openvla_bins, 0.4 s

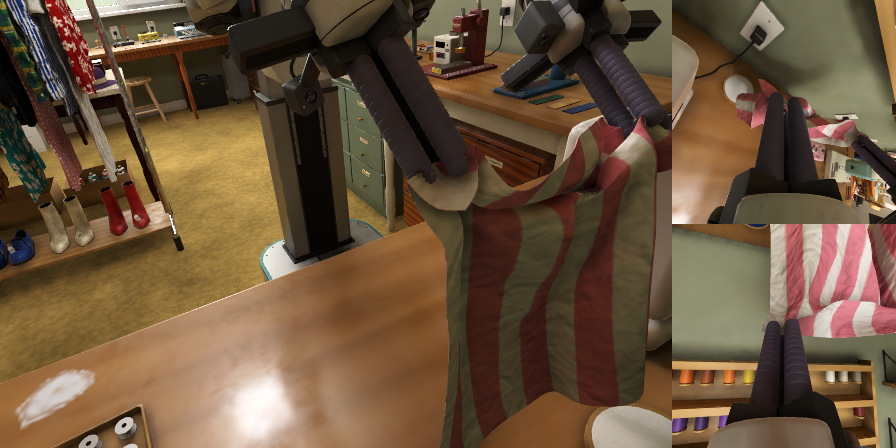R 63 -31 242, 47 88 -11, 24 -1 97, 8. L 255 -84 334, 20 88 -42, -38 -33 -86, 8. Camera 1202, -10 -84 -54

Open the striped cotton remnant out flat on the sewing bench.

128 129 129 128 128 128 10 128 130 129 128 128 128 9
